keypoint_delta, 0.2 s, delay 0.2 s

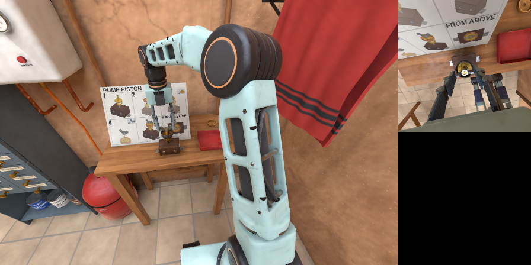R -150 397 504, 0 100 -1, 97 0 24, 52. Base. Camera 558, 0 66 75, 100 0 0

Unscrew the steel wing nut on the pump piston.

R501500500495500476505500524
